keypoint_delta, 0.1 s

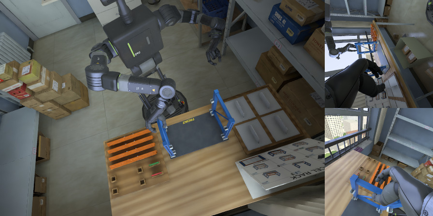R -168 779 285, 11 95 -31, -95 1 -30, 34, tips 15 23 125, 24 71 126, 7 72 126, -10 41 66, -22 40 59. L 179 896 745, 40 64 -66, 85 0 52, 24, tips 15 -27 124, 24 -67 125, 6 -66 125, -10 -40 66, -21 -39 60. Base. Camera 1069, -17 88 44, 98 19 0

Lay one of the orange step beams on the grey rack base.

R495480497500500502501500500t500500500i500500500m500500500r500500500l500500499 L500500500496500498504500502t500500500i500500500m501500500r499500500l501500500 B500500500
